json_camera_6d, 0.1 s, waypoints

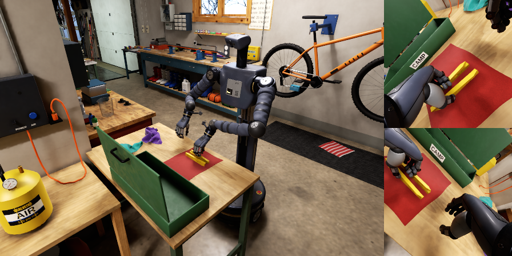R -56 55 1705, 2 89 46, -58 38 -72, 36, tips 15 21 125, 21 73 125, 4 72 126, -12 73 122, -28 75 109. L 52 170 1577, 2 89 46, 87 -25 43, 22, tips 15 -28 125, 20 -65 125, 4 -65 125, -13 -66 122, -28 -68 109. Base. Camera 926, -2 -89 -46
{"right": {"position": [-0.056, 0.055, 1.705], "rotation": [0.816, 0.255, -0.519, -0.578, 0.384, -0.720], "gripper": 0.036, "thumb": [0.015, 0.021, 0.125], "index": [0.021, 0.073, 0.125], "middle": [0.004, 0.072, 0.126], "ring": [-0.012, 0.073, 0.122], "little": [-0.028, 0.075, 0.109]}, "left": {"position": [0.052, 0.170, 1.577], "rotation": [-0.496, -0.394, 0.774, 0.868, -0.245, 0.431], "gripper": 0.022, "thumb": [0.015, -0.028, 0.125], "index": [0.020, -0.065, 0.125], "middle": [0.004, -0.065, 0.125], "ring": [-0.013, -0.066, 0.122], "little": [-0.028, -0.068, 0.109]}, "base": [0.000, 0.000, 0.000]}

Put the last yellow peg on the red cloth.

{"right": {"position": [-0.056, 0.055, 1.705], "rotation": [0.816, 0.255, -0.519, -0.578, 0.384, -0.720], "gripper": 0.037, "thumb": [0.015, 0.020, 0.125], "index": [0.021, 0.073, 0.125], "middle": [0.004, 0.073, 0.125], "ring": [-0.012, 0.073, 0.122], "little": [-0.028, 0.075, 0.109]}, "left": {"position": [0.052, 0.165, 1.573], "rotation": [-0.499, -0.391, 0.773, 0.866, -0.246, 0.435], "gripper": 0.023, "thumb": [0.016, -0.028, 0.125], "index": [0.021, -0.065, 0.125], "middle": [0.004, -0.064, 0.126], "ring": [-0.013, -0.066, 0.122], "little": [-0.028, -0.068, 0.109]}, "base": [0.000, 0.000, 0.000]}
